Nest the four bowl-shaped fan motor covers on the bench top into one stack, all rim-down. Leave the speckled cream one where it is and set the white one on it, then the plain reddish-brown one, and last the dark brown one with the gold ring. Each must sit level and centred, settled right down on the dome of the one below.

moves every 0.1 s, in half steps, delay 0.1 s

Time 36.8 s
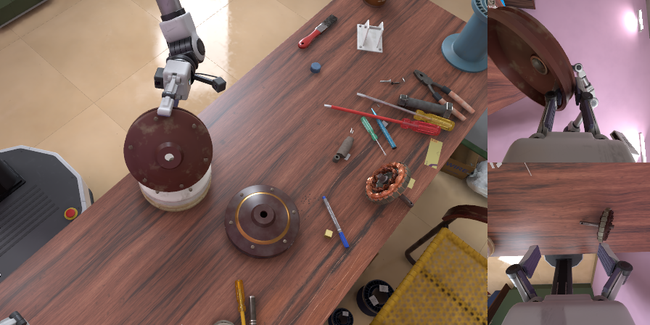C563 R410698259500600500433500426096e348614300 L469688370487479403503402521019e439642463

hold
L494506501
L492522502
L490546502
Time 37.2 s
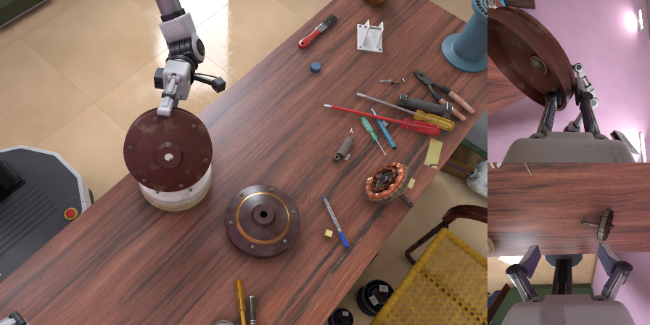C563 R410698259500600500433500426096e348614300 L469689370487479403503402521019e439642463

L488560503498502500500
L488560503
L490550502
L492530502
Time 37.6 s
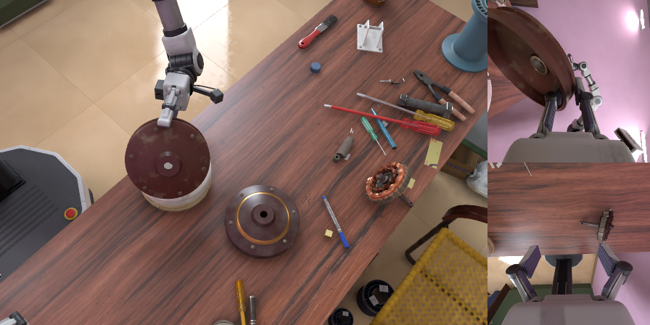C563 R410698259500600500433500426096e348614300 L467700370486478403503402521019e444645454

L494514501502500500510
L496502501500500500504
L496498501500500498507
L500500506502500500500
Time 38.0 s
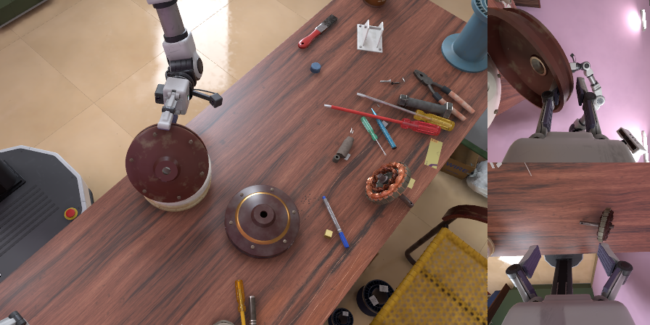C563 R410698259500600500433500426096e348614300 L467704371486479403503402521024e445646451

L503504512506500499510
L508516523514500498500
L508530531520500497509
L506544538528500497500
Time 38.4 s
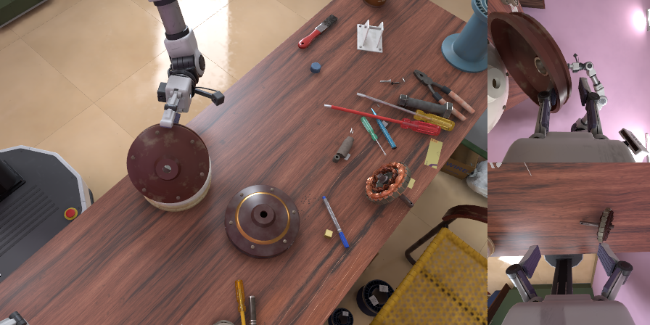C563 R410698259500600500433500426096e348614300 L468706373486485402502401515040e445647453

L504554538534500495509
L503560534538500494500
L501562529538500494504
L501556527536500495500
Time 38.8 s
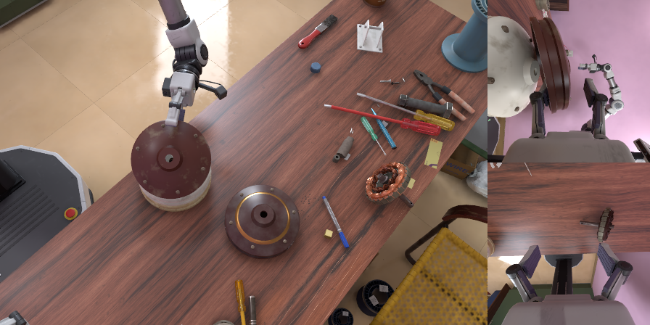C563 R410698259500600500433500426096e348614300 L470717380486506401499400494058e441650462

L501546529534500495500
L502534532528500495500
L501526535520500497500
L501522535
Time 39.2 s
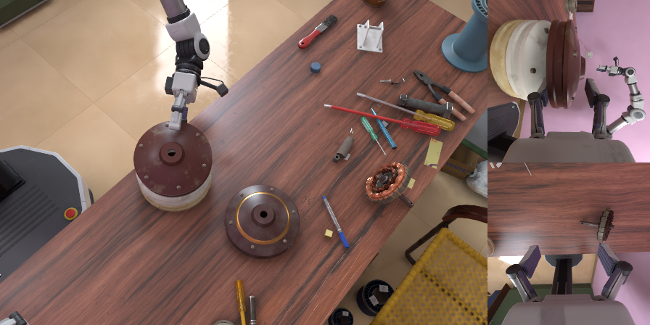C563 R410698259500600500433500426096e348614300 L470727385486526404496403475059e439651468

L500518531506500499500
L500514523
L498508515
hold
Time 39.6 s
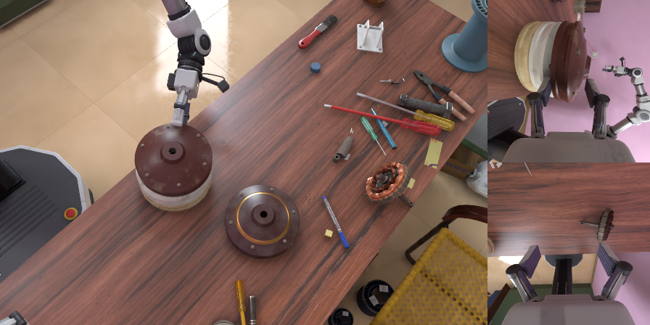C563 R410698259500600500433500426096e348614300 L471731391487529405496404471059e437654472

hold
hold
L496494499
L493496498
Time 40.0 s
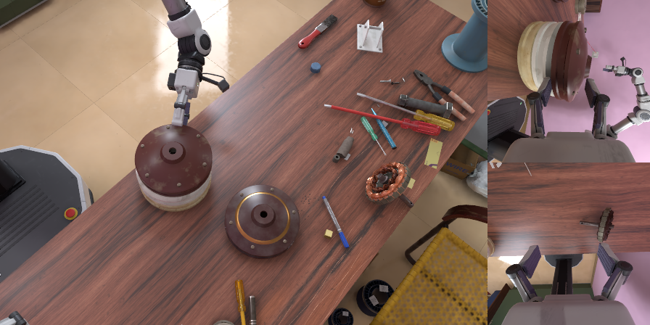C563 R410698259500600500433500426096e348614300 L471731391487529405496404471059e437654472

L490494494
L490494492
L493494496
L494498501
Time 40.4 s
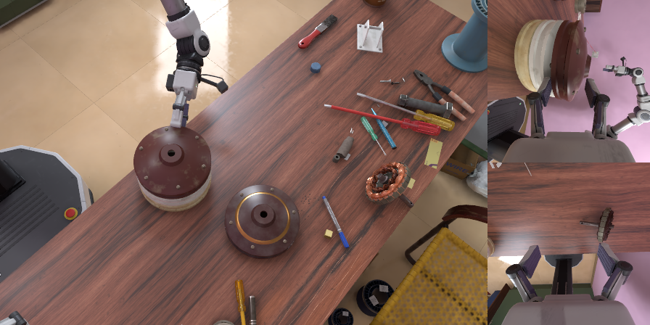C563 R410698259500600500433500426096e348614300 L470731390487529405496404471059e437654472

L496504507
L497508513
L500508523
L502504531
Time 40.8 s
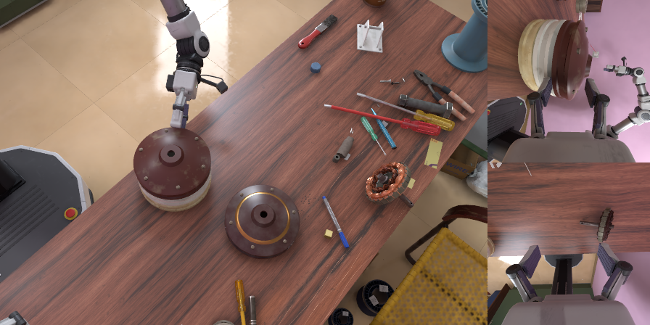C563 R410698259500600500433500426096e348614300 L470733391487529405496404471059e437654471

L500498533
L499494527
L498492517
hold
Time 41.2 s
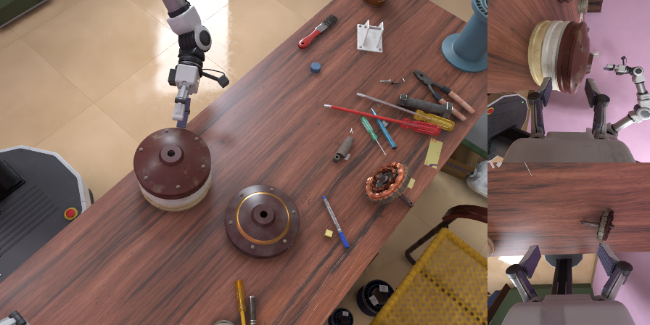C563 R410698259500600500433500426096e348614300 L471733397487529405496404471059e435657476

hold
hold
L509494494506498499500
L525492485514496498500
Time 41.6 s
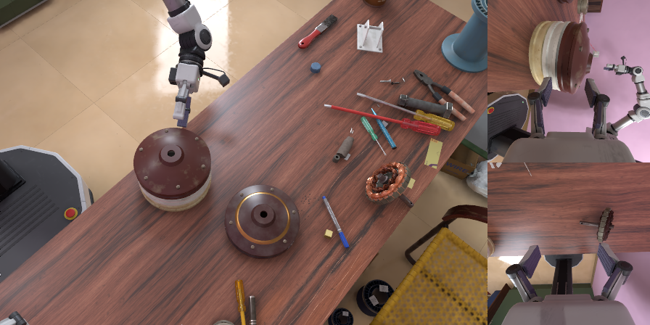C563 R410698259500600500433500426096e348614299 L471733397487529405496404471059e434658477

L547490473526494495500
L560488462535492493500
L569488453539490490500
L568488450540488488491
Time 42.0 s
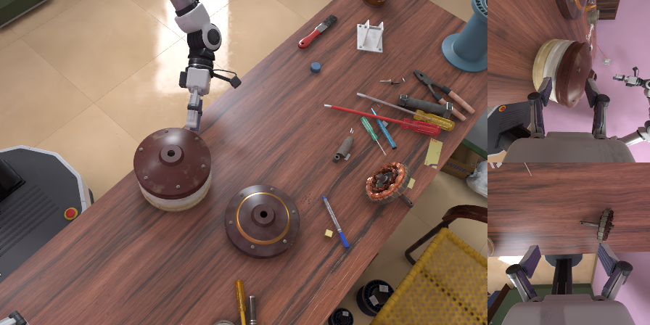C563 R410698259500600500433500426096e348614299 L481732391491546412494411455059e438651469

L565488446542488485500
L564488442542488485482
L563492440540488486500
L565494438540486486500
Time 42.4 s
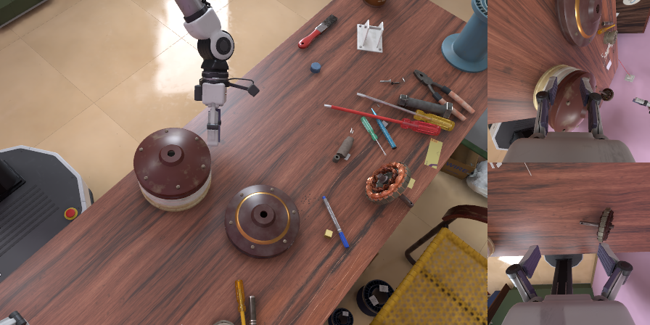C563 R410698259500600500433500426096e348614300 L494730381502568427491427432040e443639451

L563496432541486483500
L565496430541486481500
L564500428539488482500
L566502427538488480500
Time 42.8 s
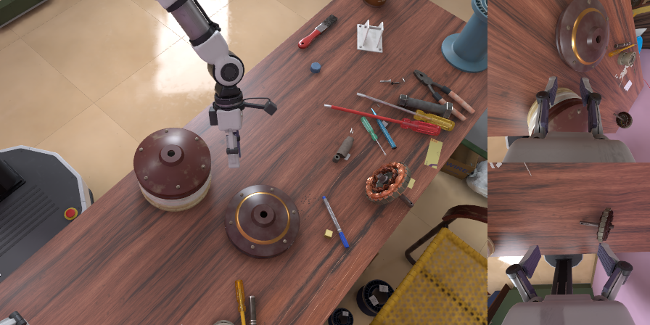C563 R410698259500600500433500426096e348614300 L507730368515584448491448415041e446632426

L565504425538488480500
L563504424538488478500
L560506427535488476500
L554508428535488475500
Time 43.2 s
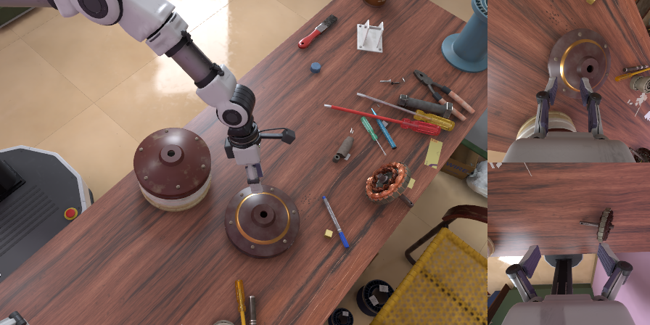C563 R410698259500600500433500426096e348614300 L520732353528591471492472404040e445637400

L545506435534486473500
L534506440532486473500
L522502455525488477500
L511500470518492481500
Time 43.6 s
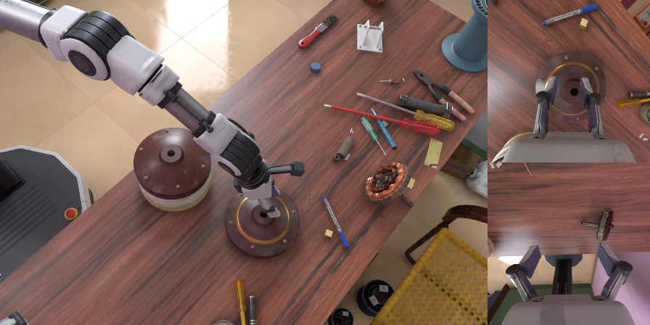C563 R410698259500600500433500426096e348614300 L529733340544590494498494400041e441651381

hold
L497498497
hold
L496498501
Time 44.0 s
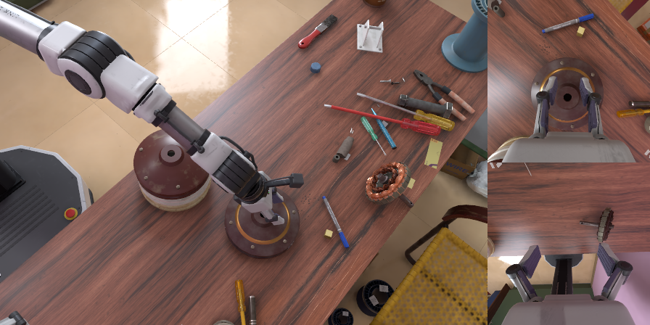C563 R410698259500600500433500426096e348614300 L530734338550587500500500400040e439657376

hold
hold
hold
hold
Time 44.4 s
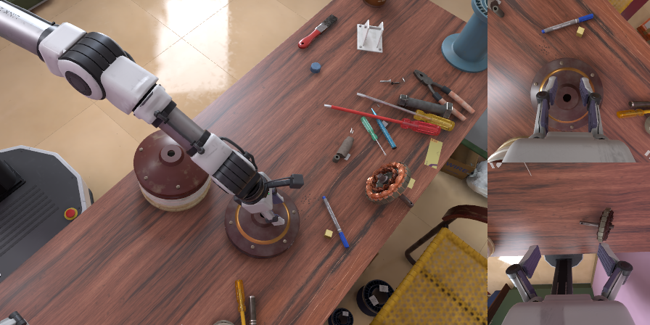C563 R410698259500600500433500426096e348614300 L530734337550587500500500400040e439658376

hold
L493496506
hold
hold
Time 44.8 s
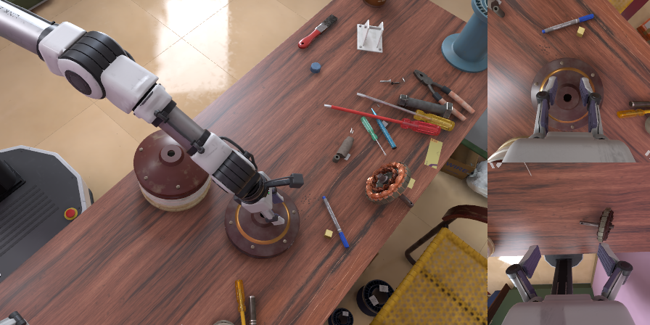C563 R410698259500600500433500426096e348614300 L530734338550587500500500400040e439657376

hold
hold
L496504501
L496514501
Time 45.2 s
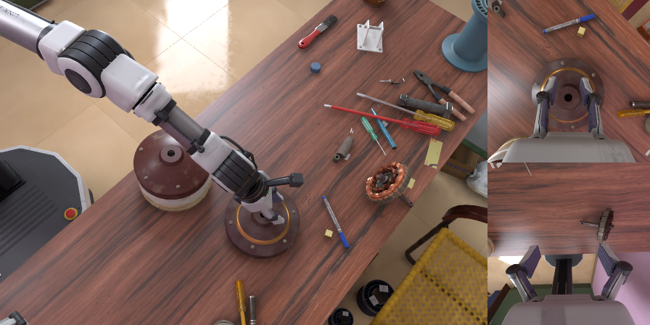C563 R410698259500600500433500426096e348614300 L530734338550587500500500400040e439657376

L496524499
L491526498
L479518497500498500500
L464508495500496502500
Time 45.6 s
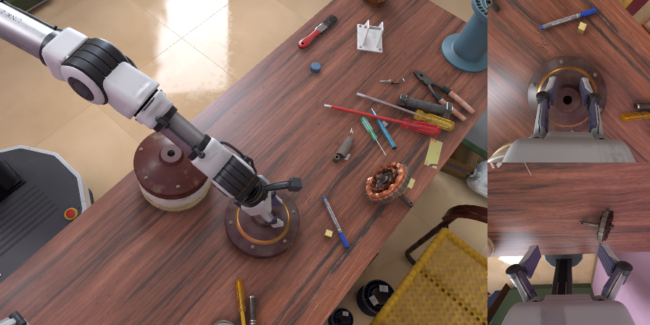C563 R410698259500600500433500426096e348614300 L530739338550587500500500400041e439661375

L446498483501494504500
L429500473500490508500
L418500463499488511500
L415502460499486513500
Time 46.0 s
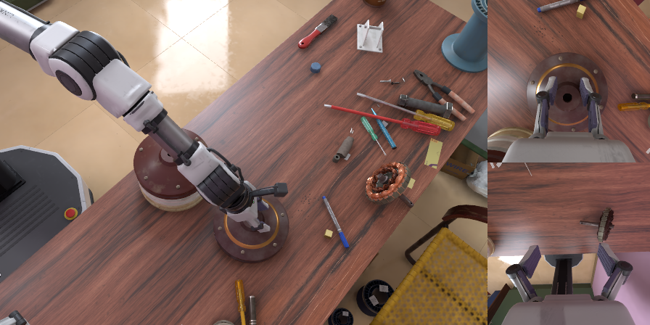C563 R410698259500600500433500426096e348614300 L520739334547588502505500400041e437654373

L415500458499488513500
L415500460499488513500
L415500460499494513500
L415500460499500513500
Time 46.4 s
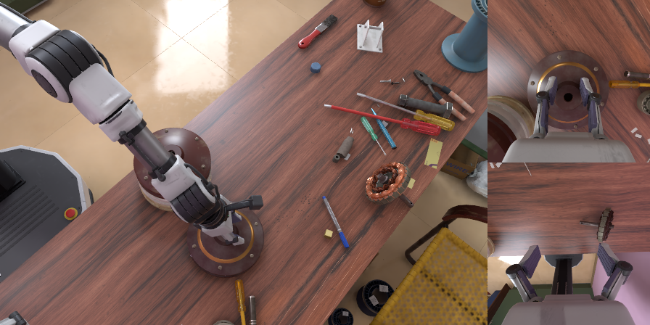C563 R410698259500600500433500426096e348614300 L505739326540591505513500401041e431648366

L415500460499510513497
L416500462498516515500
L413502467499522513500
L410504471500528515500
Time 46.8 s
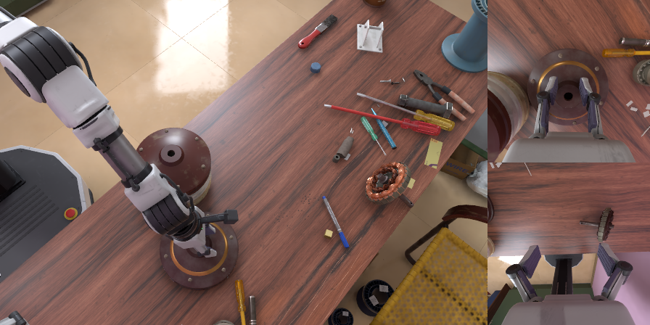C563 R410698259500600500433500426096e348614300 L490739319533594502506500400039e425641361

L410504478502534514500
L409504484502536514500
L407504493502536514500
L407504501502536514500
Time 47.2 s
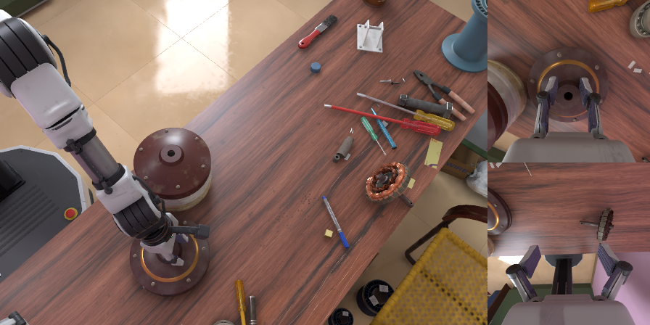C563 R410698259500600500433500426096e348614300 L473739315526596496484500401039e418633358

L407504509503536514500
L409504517505538513500
L411504525505538513500
L411504531506538515500
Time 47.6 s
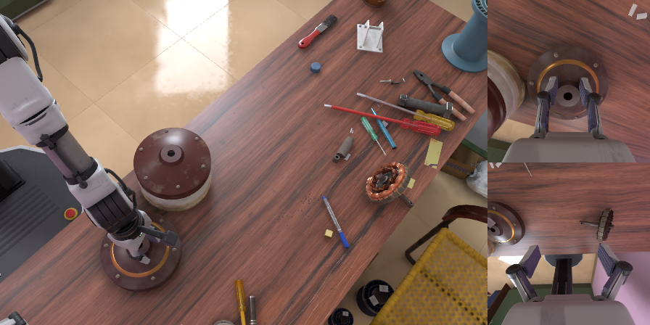C563 R410698259500600500433500426096e348614300 L456739316518598493461501408039e411625355

L415502538505536513500
L418502544508534515500
L426502548509532512500
L432504550509530512500
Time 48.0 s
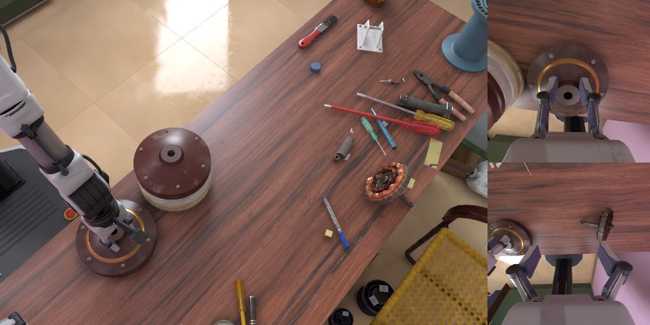C563 R410698259500600500433500426096e348614300 L441739323509599494441500419039e404619354

L443504552507522511500
L453502551506514509500
L460502552506510507500
L465502548506508507500
